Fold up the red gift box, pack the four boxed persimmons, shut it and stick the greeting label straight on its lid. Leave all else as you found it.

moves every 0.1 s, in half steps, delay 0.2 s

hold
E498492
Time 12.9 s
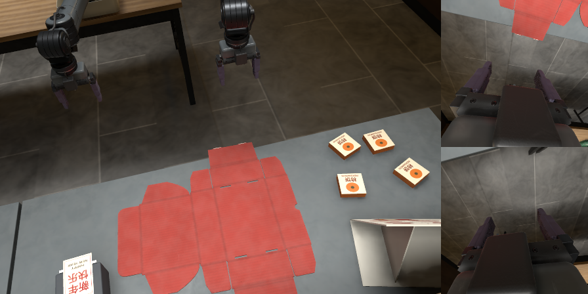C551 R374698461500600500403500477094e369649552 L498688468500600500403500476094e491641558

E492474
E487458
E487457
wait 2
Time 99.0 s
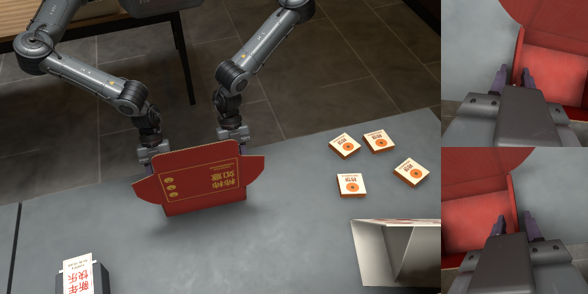C551 R434736409510585448403498477044e361646457 L494735423511585448403499478040e541646498

R495464511503474513500 L575454528e563466548
R498472510503470513500 L595480533e572482560
R494474509503470513500 L599494532502498500500e567488565
R490474508503470515500 L601500532502492500500
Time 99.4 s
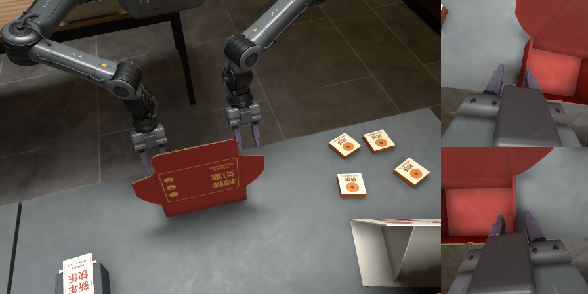C551 R433725413511586451408491462044e357638457 L506721429511585448403499478044e551636505

R490472508501470515460 L604500531502486500540
R490474508501470515460 L603502533502484500540
R486474507503470515460 L603500533502484500540e541498561
R486474507503470513460 L604500531500482500540e536494558
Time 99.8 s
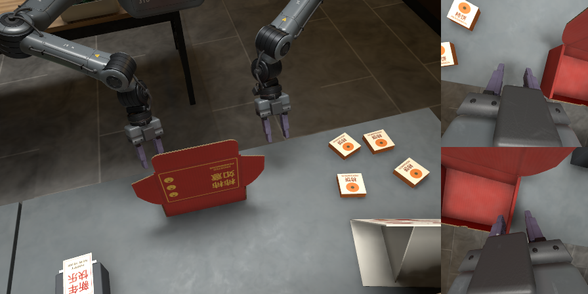C551 R431719415513588455421482442044e354633458 L528721436515585450404499471044e565635520

R486474507503470513500 L604500531500482500540e531496559
R484476506503470515500 L603500533502482500500
R484478506501470515500 L603500533502482500500
R484478506501470513500 L604500531502484500500
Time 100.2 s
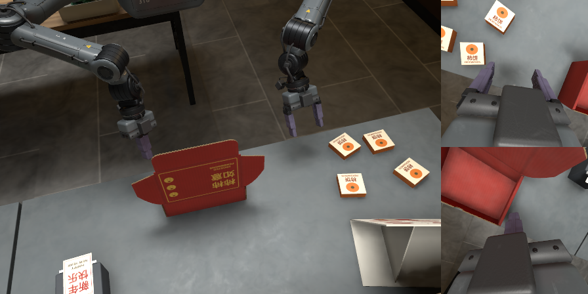C551 R428713416513590460439475425000e351628460 L551721443521586453409499458084e573634533

R482476506503470513500 L604500531502484500500
R481476504503470515500 L604498531500482500500e514498544
R483478504503470515500 L604498531500482500500e512494538
R482478506503470515500 L604500531502482500500
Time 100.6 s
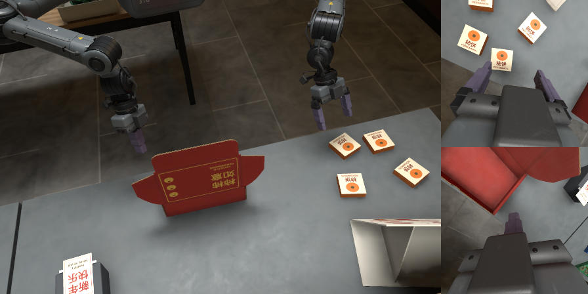C551 R424708418513592464461471412000e348623461 L574721450526586457415499447094e577636546

R482476506501470513500 L603502533502482500500
R482478506501472513500e494474509 L603498533502484500500
R482478506503470515500 L603500535501484502500
R482476506503470515500 L603498533500482500500
